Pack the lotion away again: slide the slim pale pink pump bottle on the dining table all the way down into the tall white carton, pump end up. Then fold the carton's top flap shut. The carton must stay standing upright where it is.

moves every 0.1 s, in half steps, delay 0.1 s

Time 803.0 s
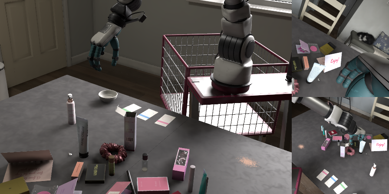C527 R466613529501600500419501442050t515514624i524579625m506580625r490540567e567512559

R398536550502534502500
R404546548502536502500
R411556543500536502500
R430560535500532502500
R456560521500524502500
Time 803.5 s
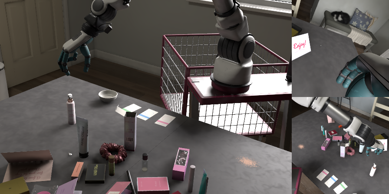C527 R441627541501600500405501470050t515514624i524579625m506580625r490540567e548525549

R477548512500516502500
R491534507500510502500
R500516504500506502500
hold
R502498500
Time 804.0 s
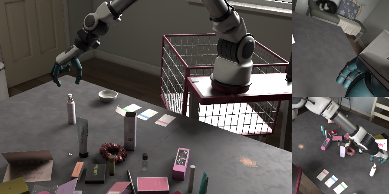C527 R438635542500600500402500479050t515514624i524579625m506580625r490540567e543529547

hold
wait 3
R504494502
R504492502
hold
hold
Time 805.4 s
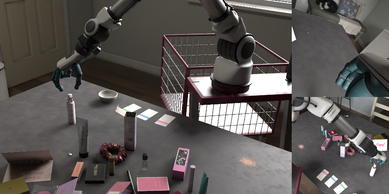C527 R438644542500600500402500479035t515522624i524571625m506572625r490540566e539531551

R504528502i500495500m500495500
R504512502t500501500i500499500m500499500
Rt500505499i500497499m500497499
Rt500502500i500499500m500499500
Rt500503500i500498500m500498500
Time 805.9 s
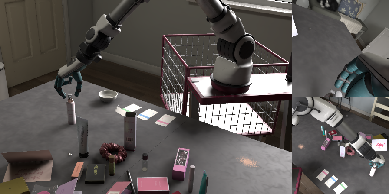C527 R439647542500600500402500479027t515526624i524567625m506568625r490540566e536531553

Rt500502501i500497501m500496501
Rt500503500i500496500
Rt500504500i500495500m500495500
Rt500505500i500494500m500494500
Ri500495500m500494500
Rt500504500i500494500m500494500
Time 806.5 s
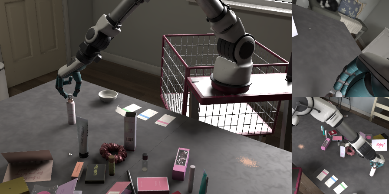C527 R439647542500600500402500479013t515532624i524560626m506560626r490540566e536531553

Rt500504500i500494500m500494500
Rt499500500i500494500m500499500
Rt500504499i499498499m500498499
Rt501511497i499497498m500496497r500500498
Rt502516495i499496497m500494496r500500497
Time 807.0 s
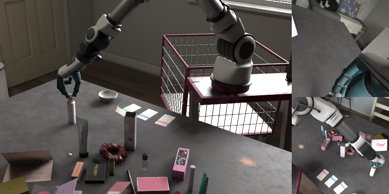C527 R439647542500600500402500479009t515532625i524557626m506557626r490540565e536531553

Rt501512496m500495497
Rt501512497i499494498m499493498r500500497
Rt501511497i498493498r500500497
Rm499492497
Rt501512496r500501497
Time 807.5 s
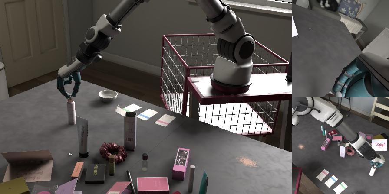C527 R439647542500600500402500479008t515534624i524557625m506556626r490540560e536531553

R502494502t501513496
R502488502r500501497
R500478502i499492498
R500458502500498500500t501514496r500501498
R502440502500496500500i498492497
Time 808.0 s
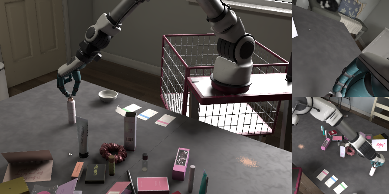C527 R438644542500600500402500479007t515534624i524557626m506556626r490542557e539530551

R504418502500496500500t502516495r500501499
R504400502500496500500m500492496r500501499
R511386495500494500500i498492497
R521378488500492500500e560468488
R541384474500490502500e571464495
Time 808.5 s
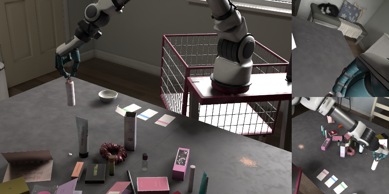C527 R441617541500600500404500473007t515534624i524557626m506556626r490543555e552523548

R561398460500486502500
R580424448500484500500
R595448440500484500500
R601474434500484500500
R604488431500484500500
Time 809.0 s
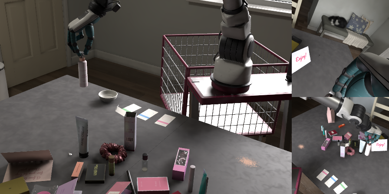C527 R462600526498600500408498460007t516534624i524557626m506556626r490543555e575512552

R604496429500484500500
R604496431500486500500
R599496436500486500500
R591498441500486500500
R573508453500488500500
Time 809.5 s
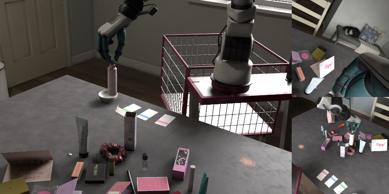C527 R486599509498600500414498449007t516534624i524557626m506556626r490543555e590507559

R556518466500492500500
R534522481
R515520494500498498500
R506516501
R502512502
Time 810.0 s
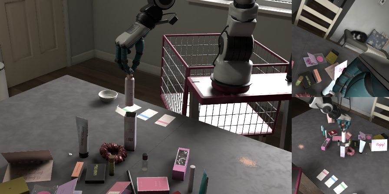C527 R496606502498600500417499444007t516534624i524557626m506556626r490543555e592507559

R502510502
R502508502
hold
hold
R502496502
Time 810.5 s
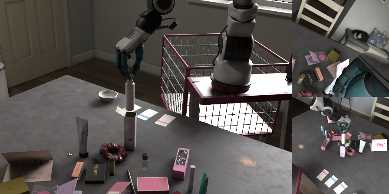C527 R496608501498600500417499444007t516534624i524557626m506556626r490543555e591507558

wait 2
R504502502500498502500
R504508504
R504510504
R506514503502498500500
R504516504
